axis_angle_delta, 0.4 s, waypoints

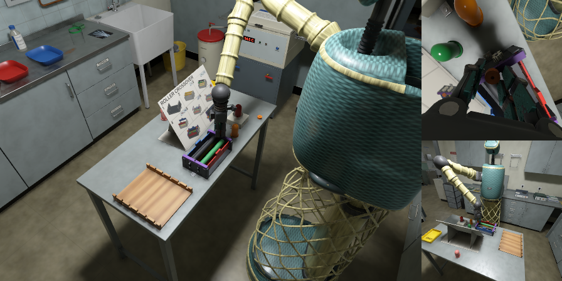R 549 -71 107, 0 0 -100, -51 86 0, 35. Base. Camera 134 951 1105, 30 -65 -70, -91 -42 0

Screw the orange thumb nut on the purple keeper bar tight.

position: 0.0 0.1 0.0; rotation: 0.00 0.00 1.00 25.1
base: 0.0 0.0 0.0
